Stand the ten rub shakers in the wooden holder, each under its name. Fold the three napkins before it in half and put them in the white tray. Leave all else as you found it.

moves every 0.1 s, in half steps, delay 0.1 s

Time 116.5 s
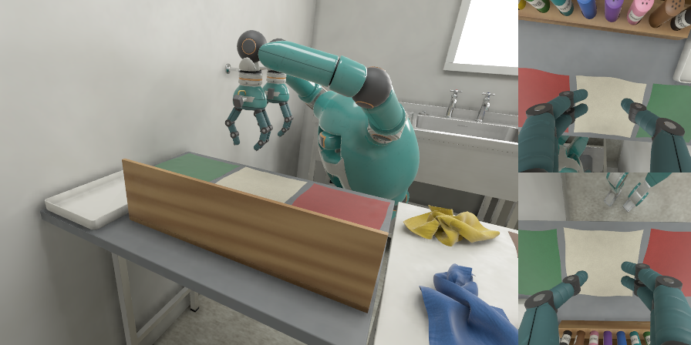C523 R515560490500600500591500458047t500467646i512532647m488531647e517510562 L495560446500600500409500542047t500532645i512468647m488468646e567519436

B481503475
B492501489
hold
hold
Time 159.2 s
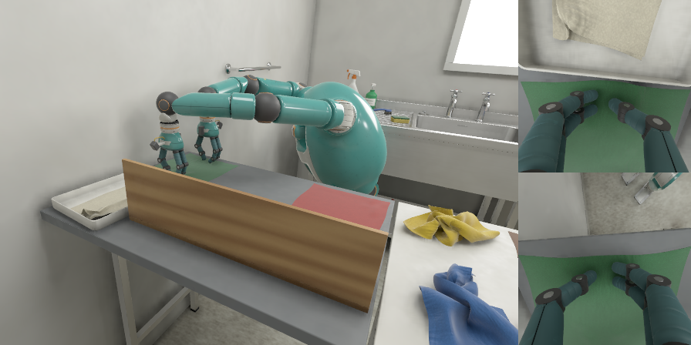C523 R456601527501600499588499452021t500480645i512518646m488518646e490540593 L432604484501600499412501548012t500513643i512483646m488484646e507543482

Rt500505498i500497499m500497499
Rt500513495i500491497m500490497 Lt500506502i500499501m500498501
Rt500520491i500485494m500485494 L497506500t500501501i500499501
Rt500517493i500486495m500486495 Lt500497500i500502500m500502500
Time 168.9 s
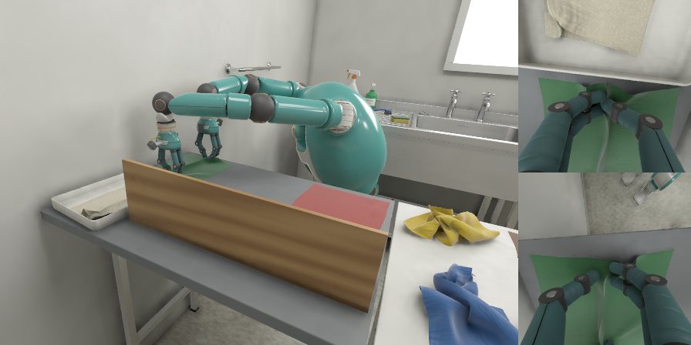C523 R456598526501600499588499452017t500482645i512516646m488516647e491539593 L431604486505600498412505548000t500504641i512494644m488493644e503545489

R499502502500502497500t500496500i500504500m500504500
Rt500492500i500508500m500508500
R500502500t500496500i500504500m500504500
R500502500t500495500i500506500m500506500
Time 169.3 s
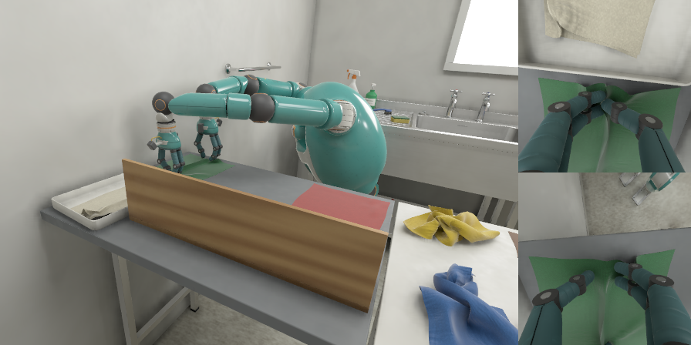C523 R456599527502600499588498452031t500475645i512523647m488523647e491540593 L431604486505600498412505548000t500504641i512494644m488493644e503545489

hold
hold
hold
hold
R499502494t500498500i500501500m500501500
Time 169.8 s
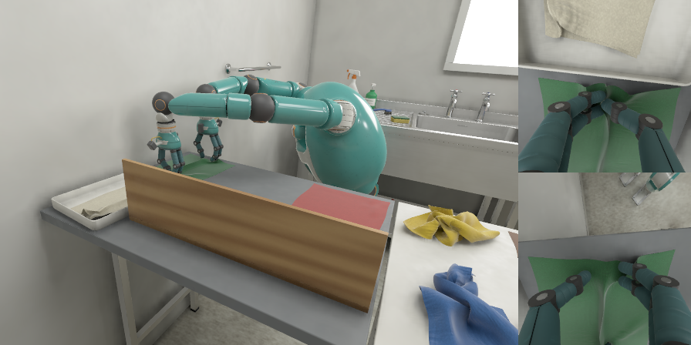C523 R456599527502600499588498452039t500472645i512527647m488527647e490540593 L431604486505600498412505548000t500504641i512494644m488493644e503545489

R498502489500500497500t500497500i500502500m500502500
R498504486
R496506488i500502500m500502500
R499508492
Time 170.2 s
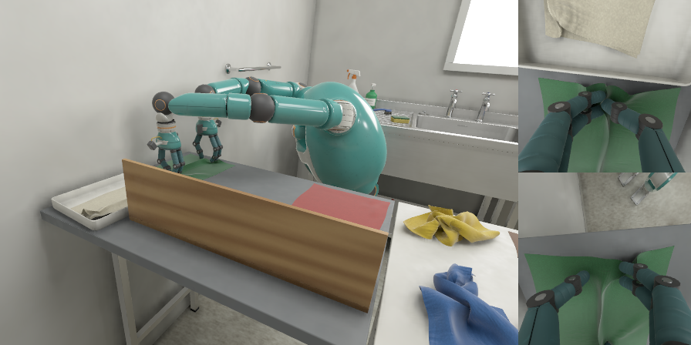C523 R455599525503600499587496452042t500469645i512529647m488529647e493542589 L431604486505600498412505548000t500504641i512494644m488493644e503545489

R500512497
R498512499
R498510499
hold
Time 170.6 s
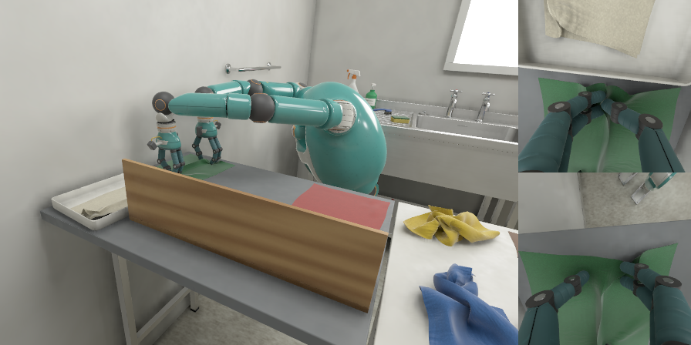C523 R455601524503600499587496452043t500470645i512530647m488530647e495544587 L431604486505600497412505548000t500504641i512494644m488493644e503545489

hold
hold
Rt500503500i500497499m500497499
R500510500498498499500t500511498i500491498m500491498
Rt500520494i500484496m500484496
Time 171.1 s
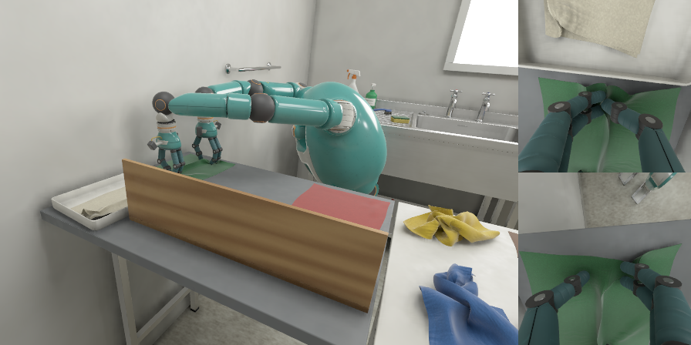C523 R455601524503600499587497451043t500470645i512530646m488530647e495544587 L431604486505600498412505548000t500504641i512494644m488494644e503545489

Rt500526490i500480494m500480494
Rt500523491i500483495m500483495
Rt500513496i500488497m500487497
Rt500502502i500496501m500495500
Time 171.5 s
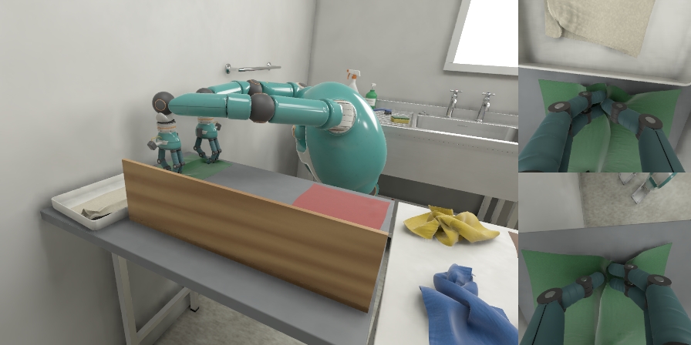C523 R455602524503600498588496452000t500494637i512511641m488511642e494545587 L431604486505600498412505548000t500504641i512494644m488494644e503545489

Rt500497504i500500502m500499502
R498500499500500497500t500494504i500502502m500502502
R498502499t500490505i500506503m500506503
Rt500488506i500509504m500509504
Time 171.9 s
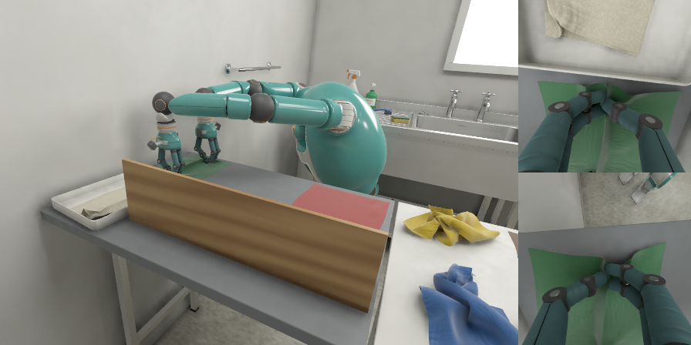C523 R455602524504600498588496452000t500494640i512509643m488509643e494545587 L431604486505600498412505548000t500504641i512494644m488494644e503545489

Rt500492504i500506503m500506503
Rt500492504i500506503m500506503
Rt500494503i500504502
Rt500502500i500497500m500498500
Rt500511496i500490497m500491497
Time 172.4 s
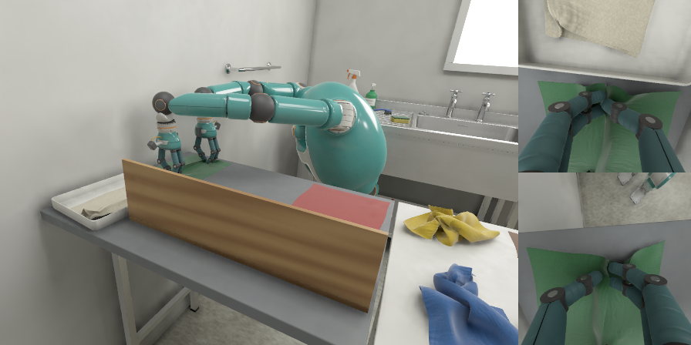C523 R455601524504600498588495452009t500488643i512514646m488513645e495545586 L431604486505600498412505548000t500504641i512494644m488494644e503545489

Rt500519490i500483493m500484493
R500508500t500519490i500482492m500484493
Rt500514493m500486495
Rt500514493
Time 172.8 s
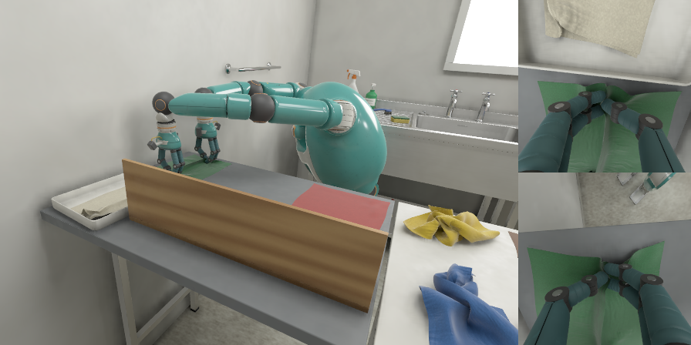C523 R455602524505600498588495452000t500496640i512507644m488508643e495545587 L431604486505600498412505548000t500504642i512494644m488494644e503545489

Rm500486494
Rt500514492i500486494
R499508502m500485494
hold
Rt500515492i500485493
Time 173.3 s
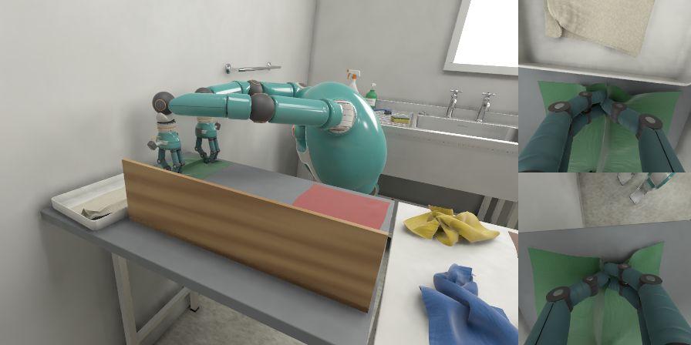C523 R455602524504600497588495453000t500496641i512507644m488507644e494545587 L431604486505600498412505548000t500504642i512494644m488494644e503545489

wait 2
R497504500m500485493 L498500499
R497500500 L498496499500500503500
R500494500 L500488500
R502486501502502501500m500484493 L500482500
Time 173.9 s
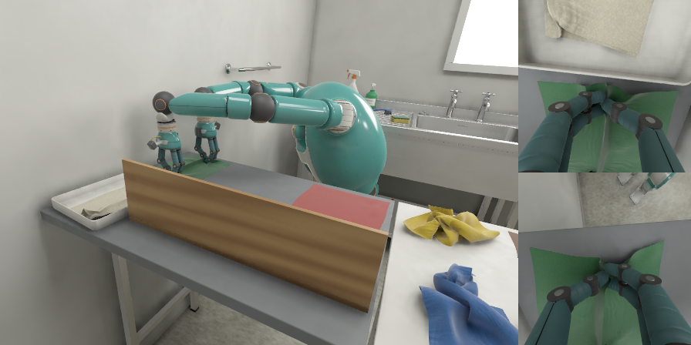C523 R455601524505600498588495452000t500497641i512507644m488508644e495545587 L431604486504600498412504548000t500504642i512494644m488494644e503544488

R500480500 L500480500502502501500
R501478498500502503500t500515491i500485493 L500478500500502503500
R501474498502500504500t500516491 L501474498500500503500
R500470500502500504500 L500472500502500504500
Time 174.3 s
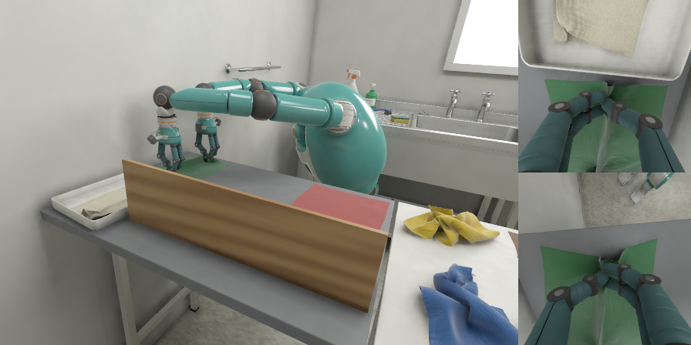C523 R455597524503600498587497451000t500497641i512507645m488507645e495543586 L431599486502600498413503549000t500504642i512494644m488494644e504542487

R501470498500500503500i500484492 L500470500
R501470498499502504500 L501470498500502503500
R500470497501502506500m500484492 L498470499501502506500
R501468496500502507500 L498468499501502508500
